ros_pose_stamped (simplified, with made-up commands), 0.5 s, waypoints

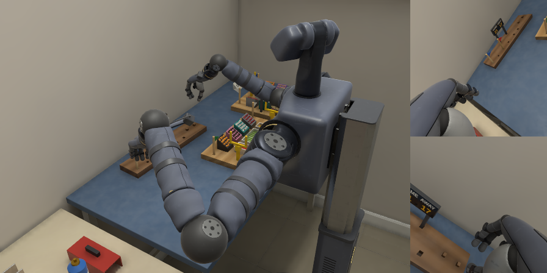R 646 -299 212, 9 -1 -100, 99 -7 9, 25, tips 15 27 124, 24 67 125, 6 67 125, -10 40 66, -22 39 59. L 380 329 323, 0 0 -100, -87 50 0, 96, tips 15 9 124, 21 -103 125, 4 -103 125, -12 -104 122, -27 -99 105. Base. Camera -245 1009 976, 46 -71 -53, -85 -52 -3
right_pose: {position: {x: 0.6460, y: -0.2993, z: 0.2118}, orientation: {x: 0.732, y: 0.680, z: 0.027, w: 0.035}}
right_gripper: {position: 0.0255}
right_thumb: {thumb_x: 0.0149, thumb_y: 0.0268, thumb_z: 0.1242}
right_index: {index_x: 0.0236, index_y: 0.0675, index_z: 0.1250}
right_middle: {middle_x: 0.0065, middle_y: 0.0670, middle_z: 0.1251}
right_ring: {ring_x: -0.0096, ring_y: 0.0401, ring_z: 0.0661}
right_little: {little_x: -0.0216, little_y: 0.0394, little_z: 0.0590}
left_pose: {position: {x: 0.3803, y: 0.3293, z: 0.3227}, orientation: {x: -0.501, y: 0.865, z: 0.000, w: 0.001}}
left_gripper: {position: 0.0960}
left_thumb: {thumb_x: 0.0146, thumb_y: 0.0095, thumb_z: 0.1238}
left_index: {index_x: 0.0209, index_y: -0.1032, index_z: 0.1251}
left_middle: {middle_x: 0.0042, middle_y: -0.1032, middle_z: 0.1252}
left_ring: {ring_x: -0.0122, ring_y: -0.1038, ring_z: 0.1215}
left_little: {little_x: -0.0274, little_y: -0.0990, little_z: 0.1051}
base: {forward: 0.0000, left: 0.0000, turn_left: 0.000}

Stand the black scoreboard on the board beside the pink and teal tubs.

right_pose: {position: {x: 0.7421, y: -0.1517, z: 0.1896}, orientation: {x: 0.740, y: 0.670, z: 0.038, w: 0.041}}
right_thumb: {thumb_x: 0.0151, thumb_y: 0.0266, thumb_z: 0.1242}
right_index: {index_x: 0.0236, index_y: 0.0676, index_z: 0.1250}
right_middle: {middle_x: 0.0065, middle_y: 0.0671, middle_z: 0.1250}
right_ring: {ring_x: -0.0096, ring_y: 0.0400, ring_z: 0.0655}
right_little: {little_x: -0.0214, little_y: 0.0394, little_z: 0.0584}
left_pose: {position: {x: 0.3803, y: 0.3294, z: 0.3224}, orientation: {x: -0.501, y: 0.865, z: 0.000, w: 0.000}}
left_thumb: {thumb_x: 0.0146, thumb_y: 0.0096, thumb_z: 0.1242}
left_index: {index_x: 0.0209, index_y: -0.1031, index_z: 0.1253}
left_middle: {middle_x: 0.0042, middle_y: -0.1034, middle_z: 0.1252}
left_ring: {ring_x: -0.0122, ring_y: -0.1033, ring_z: 0.1215}
left_little: {little_x: -0.0275, little_y: -0.1019, little_z: 0.1035}
